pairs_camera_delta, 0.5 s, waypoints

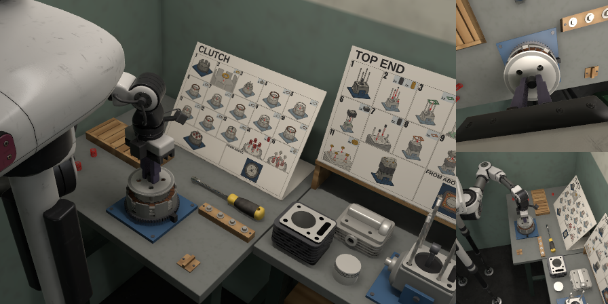R -181 55 1137, -6 80 59, 79 40 -46, 17. Base. Camera 1643, 6 -80 -59

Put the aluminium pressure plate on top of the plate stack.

position x=-1 y=+14 z=+11 grip=-17 | base forward=+0 left=+0 turn_left=+0.0
